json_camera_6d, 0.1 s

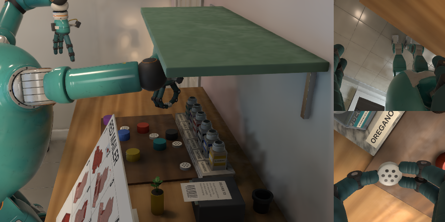R 3 -17 1413, 6 94 34, -67 29 -69, 25, tips 0 -22 129, 12 20 131, -12 19 131. L -427 -238 1557, 0 92 40, 60 32 -73, 126, tips 0 75 145, 12 -74 147, -12 -74 147. Base. Camera 617, 0 -92 -40
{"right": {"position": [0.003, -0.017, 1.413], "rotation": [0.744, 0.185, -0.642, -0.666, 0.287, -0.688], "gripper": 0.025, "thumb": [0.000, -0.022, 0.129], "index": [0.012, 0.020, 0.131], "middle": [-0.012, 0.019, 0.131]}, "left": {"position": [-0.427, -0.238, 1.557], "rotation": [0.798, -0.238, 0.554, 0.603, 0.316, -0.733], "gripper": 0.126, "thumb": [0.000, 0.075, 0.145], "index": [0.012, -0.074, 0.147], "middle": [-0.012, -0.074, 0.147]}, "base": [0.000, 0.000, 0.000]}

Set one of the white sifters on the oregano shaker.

{"right": {"position": [0.012, -0.024, 1.392], "rotation": [0.912, 0.038, -0.409, -0.395, 0.353, -0.848], "gripper": 0.010, "thumb": [0.000, -0.011, 0.125], "index": [0.012, 0.008, 0.125], "middle": [-0.012, 0.008, 0.126]}, "left": {"position": [-0.427, -0.238, 1.557], "rotation": [0.798, -0.238, 0.554, 0.603, 0.316, -0.732], "gripper": 0.126, "thumb": [0.000, 0.075, 0.145], "index": [0.012, -0.074, 0.147], "middle": [-0.012, -0.074, 0.147]}, "base": [0.000, 0.000, 0.000]}
